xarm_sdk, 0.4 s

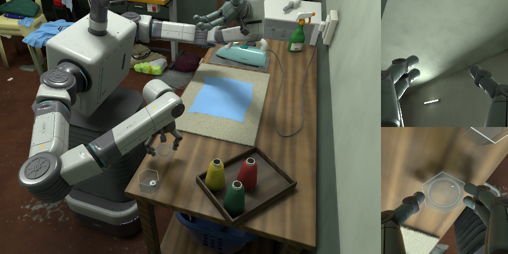R 457 -226 58, 0 0 -100, -86 -51 0, 61, tips 0 -40 145, 12 38 147, -12 38 147. L 581 -114 519, -35 -90 27, 66 -3 75, 79, tips 0 49 145, 12 -48 147, -12 -47 147. Camera 770 -865 800, -23 70 -67, 95 31 0
right.set_servo_cartesian([456.9, -226.4, 57.8, 180.0, -0.2, -59.5])
right.set_gripper_position(410)
right.move_thumb(0.0, -40.1, 145.4)
right.move_index(11.5, 37.7, 146.8)
right.move_middle(-11.5, 37.9, 146.6)
left.set_servo_cartesian([581.3, -114.4, 519.0, 69.9, 37.2, -33.8])
left.set_gripper_position(533)
left.move_thumb(0.0, 48.7, 145.3)
left.move_index(11.5, -47.7, 146.9)
left.move_middle(-11.5, -47.5, 147.0)

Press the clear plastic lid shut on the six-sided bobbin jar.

right.set_servo_cartesian([454.4, -315.8, 79.2, 179.9, -0.1, -59.2])
right.set_gripper_position(310)
right.move_thumb(0.0, -35.7, 144.9)
right.move_index(11.5, 34.2, 146.6)
right.move_middle(-11.5, 34.4, 146.4)
left.set_servo_cartesian([581.4, -114.4, 518.9, 69.9, 37.2, -33.8])
left.set_gripper_position(538)
left.move_thumb(0.0, 49.0, 145.3)
left.move_index(11.5, -48.8, 146.7)
left.move_middle(-11.5, -47.8, 147.0)
